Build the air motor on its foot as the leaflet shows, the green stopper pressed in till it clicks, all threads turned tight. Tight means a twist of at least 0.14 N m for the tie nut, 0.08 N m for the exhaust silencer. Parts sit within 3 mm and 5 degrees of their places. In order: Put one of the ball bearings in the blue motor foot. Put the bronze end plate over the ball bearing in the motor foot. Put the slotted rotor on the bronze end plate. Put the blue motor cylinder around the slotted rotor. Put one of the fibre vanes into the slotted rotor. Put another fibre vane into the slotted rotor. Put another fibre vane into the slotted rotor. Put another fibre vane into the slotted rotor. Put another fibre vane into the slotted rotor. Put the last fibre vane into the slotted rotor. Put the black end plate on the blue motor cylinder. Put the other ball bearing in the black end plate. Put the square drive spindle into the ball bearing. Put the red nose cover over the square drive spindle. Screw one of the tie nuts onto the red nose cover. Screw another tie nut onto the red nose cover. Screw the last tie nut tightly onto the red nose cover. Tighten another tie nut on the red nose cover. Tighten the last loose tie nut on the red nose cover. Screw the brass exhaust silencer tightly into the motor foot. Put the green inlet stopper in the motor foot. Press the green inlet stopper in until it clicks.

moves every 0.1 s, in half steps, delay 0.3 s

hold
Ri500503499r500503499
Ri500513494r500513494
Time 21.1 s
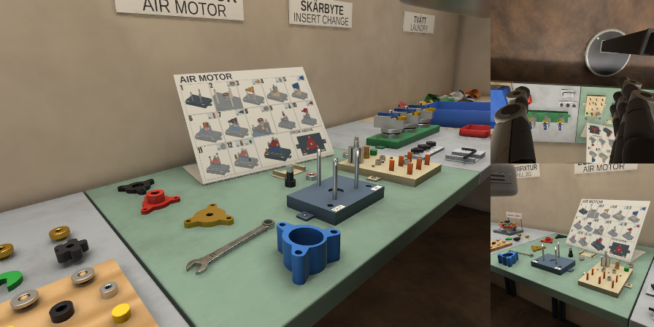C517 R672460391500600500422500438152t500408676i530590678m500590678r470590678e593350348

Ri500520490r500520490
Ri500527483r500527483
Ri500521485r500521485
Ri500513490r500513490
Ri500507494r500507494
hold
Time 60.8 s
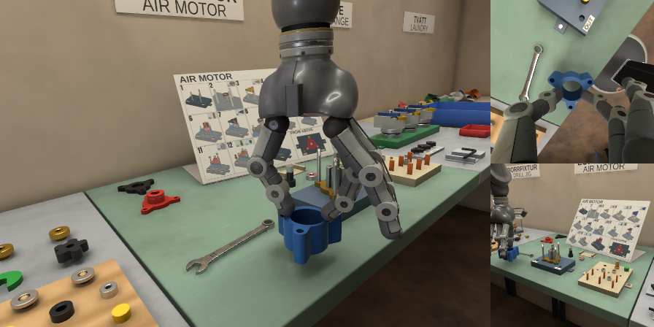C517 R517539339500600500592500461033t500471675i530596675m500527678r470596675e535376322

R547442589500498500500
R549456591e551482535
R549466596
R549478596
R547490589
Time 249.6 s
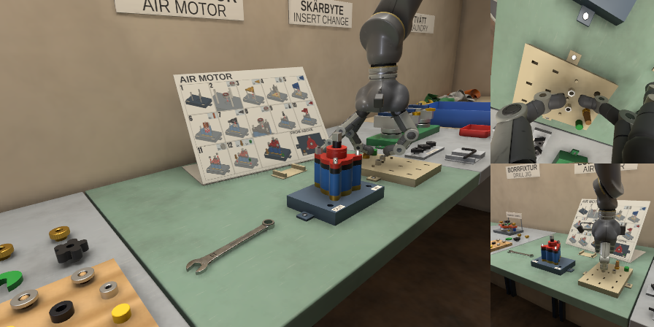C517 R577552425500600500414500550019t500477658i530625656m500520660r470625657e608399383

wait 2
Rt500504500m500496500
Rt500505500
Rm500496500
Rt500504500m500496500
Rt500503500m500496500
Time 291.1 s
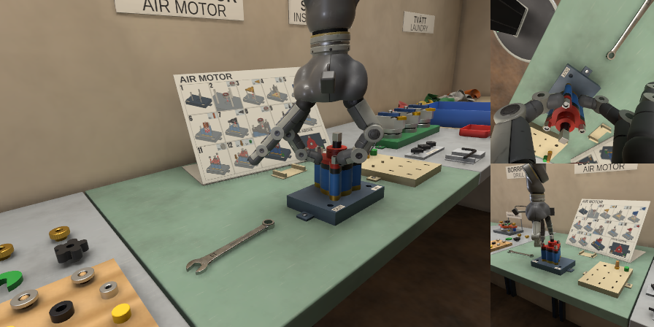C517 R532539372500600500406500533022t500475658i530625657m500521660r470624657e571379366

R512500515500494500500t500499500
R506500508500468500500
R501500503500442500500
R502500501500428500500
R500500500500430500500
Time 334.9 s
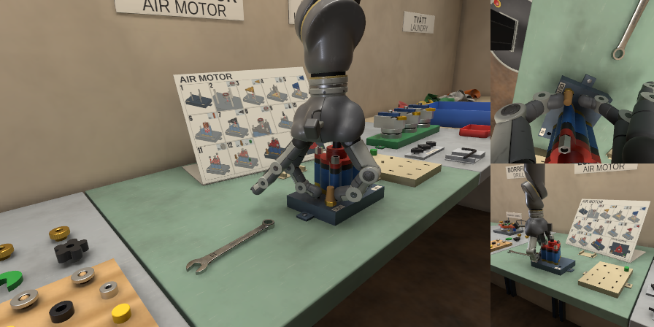C517 R531554370500600499414501552021t500476658i530623659m500520660r470625657e559390369

R471500498t500508498
R502500488t500508498
R540500470
R556500467t500500499e459478454
R541498487t500498500e484488480
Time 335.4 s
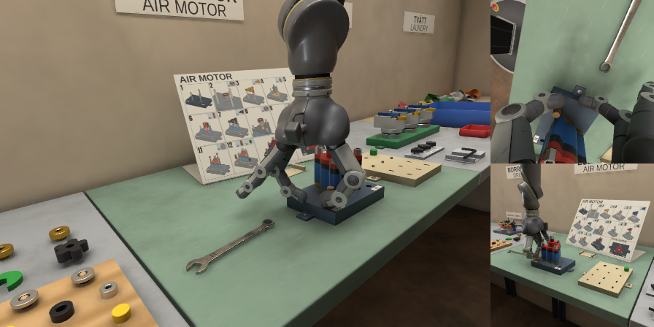C517 R525554367500600499414500552020t500477658i530623659m500520660r470625657e555391367

R519498511e518498510
R507502524e532506528
R502502524e534510531
R507502528e533508526
R514502532m500501500e532506524
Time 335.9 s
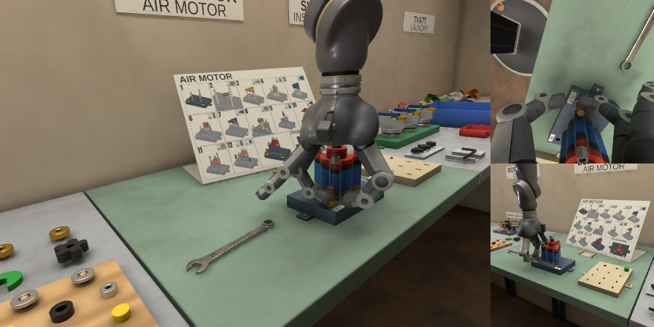C517 R534554364499600499414500551019t500478658i530623659m500520660r470625657e551387361

R509502522e528506523
R495500515e521508518
R482500510m500498500e514508513
R477500507m500499500e506508508
R479500495e491504497
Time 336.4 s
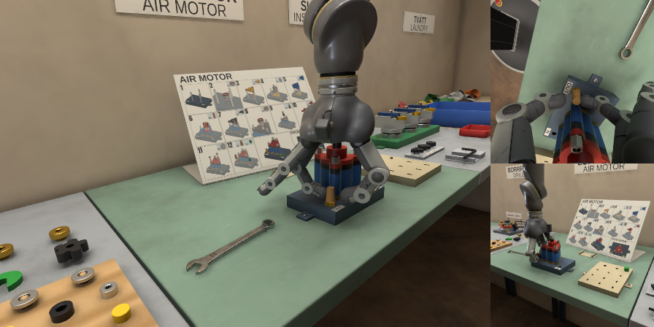C517 R535554369500600499414500552021t500478658i530623659m500522660r470625657e558389368

R476500485e481500489
R467500484e481504493
R462500493t500504499e488506498
R467500497t500507497e488506498
R485500495e487500493
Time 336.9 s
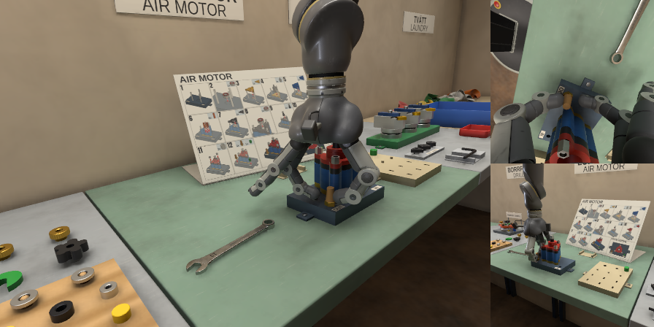C517 R530554368500600499414501552024t500473659i530623659m500521660r470625657e559390369

R525500477t500506497e485488482
R557500463t500501500e467476461
R552498478t500499501e475480468
R526498505t500498501e503494497
R507502522e525504519
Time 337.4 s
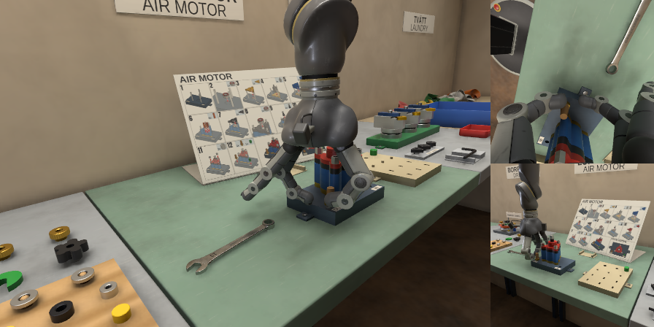C517 R529554364500600499414500552018t500479657i530623659m500521660r470625657e555390367

R500502523e531508526
R506500525e529506525
R513500530e528504523
R509502522e525506519
R498502516e522508516
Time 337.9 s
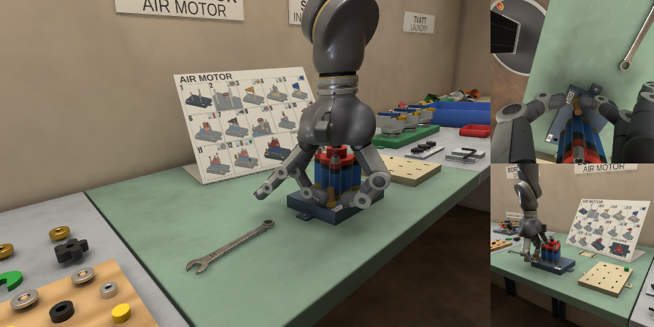C517 R533554365499600499414500551020t500478658i530623659m500521660r470625657e555388365

R493500508m500498499e512506508
Re503502503
hold
hold
R488500504
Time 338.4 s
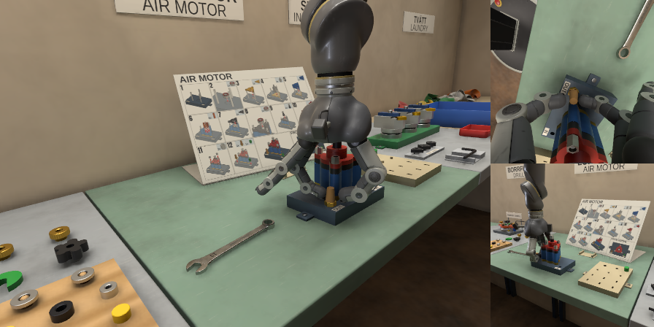C517 R534554370500600499414500552020t500477658i530623659m500521660r470625657e561390369

R478500507
R478500497
R476500483
R468500482
R465500492t500504499
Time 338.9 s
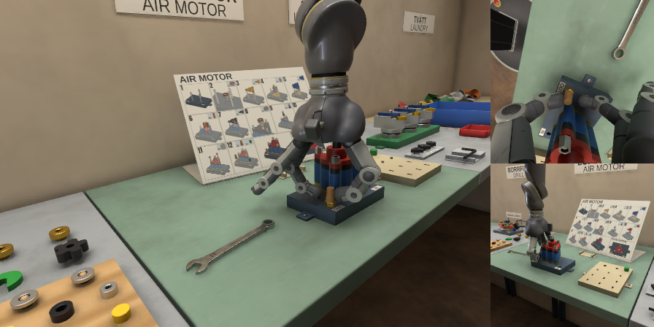C517 R532554371500600499414501552021t500476658i530623659m500521660r470625657e561390370

R470502496t500506498
R485502495t500507497
R509500493t500505498
R528498493t500502499
R532500505t500499500
